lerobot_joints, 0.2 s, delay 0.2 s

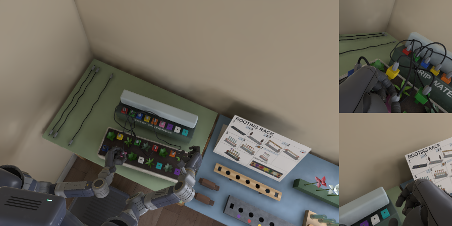R joints 10 29 29 113 24 -93 28, 519 -322 300, 48 57 -66, 77 -64 0, 12, tips 17 28 106, 17 66 108, 7 43 74, -10 40 66, -21 39 59. L joints -82 1 19 100 -58 -81 142, 411 -43 133, 68 -46 -56, -53 -85 6, 0, tips 17 -35 105, 19 -57 108, 6 -45 63, -10 -43 56, -22 -42 51. Torso joints 626. Base. Camera 200 -272 1477, 36 7 -93, 40 -91 8
{"right_j1.pos": 9.6, "right_j2.pos": 28.5, "right_j3.pos": 29.2, "right_j4.pos": 113.3, "right_j5.pos": 24.4, "right_j6.pos": -93.0, "right_j7.pos": 27.5, "right_grip.pos": 12, "right_thumb_x.pos": 17.4, "right_thumb_y.pos": 27.8, "right_thumb_z.pos": 106.4, "right_index_x.pos": 17.4, "right_index_y.pos": 65.7, "right_index_z.pos": 107.9, "right_middle_x.pos": 6.7, "right_middle_y.pos": 43.0, "right_middle_z.pos": 73.7, "right_ring_x.pos": -9.6, "right_ring_y.pos": 40.3, "right_ring_z.pos": 65.6, "right_little_x.pos": -21.3, "right_little_y.pos": 38.8, "right_little_z.pos": 59.2, "left_j1.pos": -82.4, "left_j2.pos": 1.2, "left_j3.pos": 18.7, "left_j4.pos": 100.1, "left_j5.pos": -58.1, "left_j6.pos": -80.8, "left_j7.pos": 142.3, "left_grip.pos": 1, "left_thumb_x.pos": 16.7, "left_thumb_y.pos": -35.2, "left_thumb_z.pos": 105.2, "left_index_x.pos": 18.5, "left_index_y.pos": -56.7, "left_index_z.pos": 108.0, "left_middle_x.pos": 6.4, "left_middle_y.pos": -44.6, "left_middle_z.pos": 63.0, "left_ring_x.pos": -10.1, "left_ring_y.pos": -43.3, "left_ring_z.pos": 55.6, "left_little_x.pos": -22.1, "left_little_y.pos": -42.1, "left_little_z.pos": 50.8, "t1.pos": 626.3, "forward.pos": 0.0, "left.pos": 0.0, "turn_left.pos": 0.0}

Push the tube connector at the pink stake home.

{"right_j1.pos": 9.6, "right_j2.pos": 28.7, "right_j3.pos": 29.2, "right_j4.pos": 113.3, "right_j5.pos": 24.4, "right_j6.pos": -93.1, "right_j7.pos": 27.5, "right_grip.pos": 12, "right_thumb_x.pos": 17.1, "right_thumb_y.pos": 27.4, "right_thumb_z.pos": 106.7, "right_index_x.pos": 17.1, "right_index_y.pos": 66.1, "right_index_z.pos": 108.0, "right_middle_x.pos": 6.7, "right_middle_y.pos": 43.0, "right_middle_z.pos": 73.8, "right_ring_x.pos": -9.7, "right_ring_y.pos": 40.3, "right_ring_z.pos": 65.8, "right_little_x.pos": -21.2, "right_little_y.pos": 38.8, "right_little_z.pos": 59.2, "left_j1.pos": -81.6, "left_j2.pos": 2.1, "left_j3.pos": 19.3, "left_j4.pos": 100.6, "left_j5.pos": -55.2, "left_j6.pos": -81.7, "left_j7.pos": 139.4, "left_grip.pos": 0, "left_thumb_x.pos": 19.8, "left_thumb_y.pos": -53.4, "left_thumb_z.pos": 94.9, "left_index_x.pos": 22.5, "left_index_y.pos": -38.7, "left_index_z.pos": 95.5, "left_middle_x.pos": 6.4, "left_middle_y.pos": -44.6, "left_middle_z.pos": 64.0, "left_ring_x.pos": -10.2, "left_ring_y.pos": -43.0, "left_ring_z.pos": 56.5, "left_little_x.pos": -21.7, "left_little_y.pos": -42.0, "left_little_z.pos": 50.8, "t1.pos": 625.9, "forward.pos": -0.1, "left.pos": 0.0, "turn_left.pos": 0.0}
